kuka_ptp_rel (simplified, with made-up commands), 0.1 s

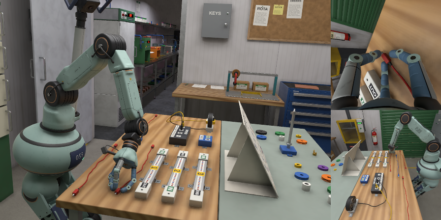R joints 19 38 114 -87 43 -27, 394 -333 18, -2 -74 -67, 2 67 -74, 24, tips 0 -21 147, 17 8 146, -20 7 147. Torso joints 276. Base. Camera 754 -1245 561, -21 95 -25, 97 23 5

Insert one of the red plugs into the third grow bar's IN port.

PTP_REL {A1 -0.14, A2 0.62, A3 -1.71, A4 2.73, A5 0.67, A6 -1.45}
GRIP(33.4)
SET_thumb({thumb_x 0.0, thumb_y 2.6, thumb_z 0.0})
SET_index({index_x -4.3, index_y -4.3, index_z -0.8})
SET_middle({middle_x 2.1, middle_y -2.6, middle_z -0.5})
